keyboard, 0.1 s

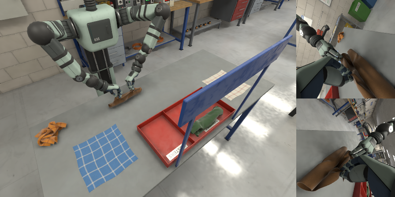R -206 679 676, 21 97 -15, 74 -6 67, 0, tips 12 40 104, 18 51 105, 4 50 105, -11 46 102. L -119 677 755, 11 96 -25, 76 8 64, 0, tips 12 -32 105, 18 -42 106, 4 -42 105, -11 -38 102. Base. Camera 770, -1 72 69, 100 1 0

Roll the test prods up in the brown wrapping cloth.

R> a3 f1 w3 l1 L> a2 f1 w3 k1
